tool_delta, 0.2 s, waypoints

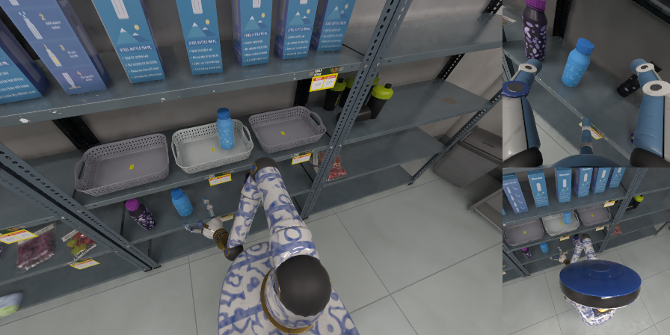R -230 816 419, -66 27 71, 75 8 66, 141, tips 0 -79 147, 68 39 147, -68 39 147. Base. Camera 1015, 0 75 66, 100 0 0

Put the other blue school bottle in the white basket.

R466491532492507498499t500501500m500500500 B500500500
